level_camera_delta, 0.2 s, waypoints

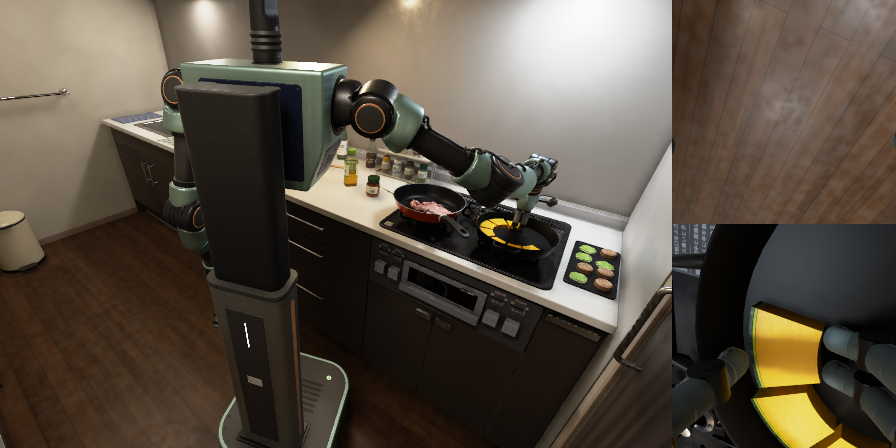R 636 555 971, 13 95 28, -40 31 -86, 43, tips 0 -30 145, 12 31 147, -12 31 147. L -421 982 958, -6 99 12, -33 9 -94, 126, tips 0 75 145, 12 -74 147, -12 -74 147. Base. Camera 1487, 1 51 86, 100 -2 0

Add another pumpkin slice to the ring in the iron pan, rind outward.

R499501505501500500497t500501500i500498500m500498500 L500500501
